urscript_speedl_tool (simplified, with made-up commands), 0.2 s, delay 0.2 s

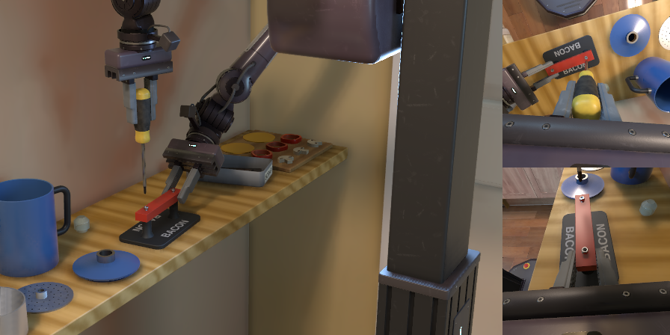R -146 597 1521, -35 56 -76, -91 0 42, 25. L -193 407 1423, 0 100 0, -77 0 -64, 28. Base. Camera 1500, 0 33 94, 100 -1 0

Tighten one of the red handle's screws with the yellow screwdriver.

right: speedl(in_tool([0.000, 0.000, 0.000, 0.00, 0.00, 0.00]), a=5)
right: rq_move(254)
left: speedl(in_tool([0.001, 0.000, 0.050, -0.03, -0.02, 0.17]), a=5)
left: rq_move(255)
set_base([0.000, 0.000, 0.00])
